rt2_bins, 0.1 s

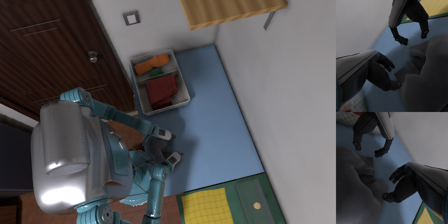R 369 -80 869, 0 0 -100, 89 45 0, 44, tips 15 18 125, 21 76 125, 4 76 125. L 362 53 868, -1 0 -100, -92 39 1, 43, tips 15 -18 124, 21 -76 125, 4 -76 125. Base. Camera 363 -256 2044, 5 37 -93, 95 -32 -7

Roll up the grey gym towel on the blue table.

0 128 128 127 128 128 128 139 128 128 128 128 128 128 128 128 128 128 128 128 128 128 128 139 128 128 128 128 128 128 128 128 128 128 128 128
